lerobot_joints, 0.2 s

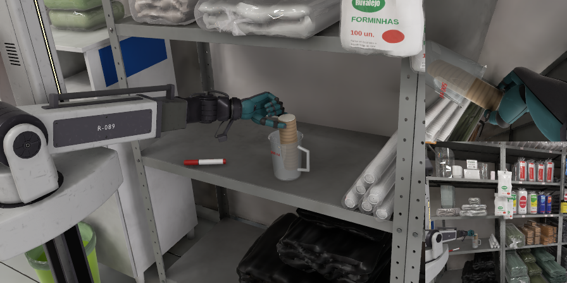R joints -79 76 70 -92 -36 19, 337 649 808, 97 7 -23, -7 100 1, 23, tips 15 15 122, 15 74 123, 7 32 70, -8 29 64, -17 31 56. Torso joints 507. Camera 978 -491 1400, -56 70 -44, 81 58 -11
{"j1.pos": -78.5, "j2.pos": 75.6, "j3.pos": 70.4, "j4.pos": -92.1, "j5.pos": -35.9, "j6.pos": 19.0, "grip.pos": 25, "thumb_x.pos": 15.0, "thumb_y.pos": 15.1, "thumb_z.pos": 122.0, "index_x.pos": 15.0, "index_y.pos": 74.1, "index_z.pos": 122.9, "middle_x.pos": 6.8, "middle_y.pos": 32.3, "middle_z.pos": 69.7, "ring_x.pos": -7.7, "ring_y.pos": 28.9, "ring_z.pos": 64.4, "little_x.pos": -16.6, "little_y.pos": 31.1, "little_z.pos": 56.2, "t1.pos": 506.5}

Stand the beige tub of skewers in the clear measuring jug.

{"j1.pos": -78.5, "j2.pos": 74.0, "j3.pos": 75.3, "j4.pos": -93.8, "j5.pos": -35.9, "j6.pos": 21.4, "grip.pos": 8, "thumb_x.pos": 15.3, "thumb_y.pos": 30.3, "thumb_z.pos": 119.8, "index_x.pos": 16.6, "index_y.pos": 58.8, "index_z.pos": 120.8, "middle_x.pos": 6.8, "middle_y.pos": 31.9, "middle_z.pos": 70.4, "ring_x.pos": -8.0, "ring_y.pos": 28.7, "ring_z.pos": 63.7, "little_x.pos": -16.6, "little_y.pos": 30.9, "little_z.pos": 57.5, "t1.pos": 506.6}
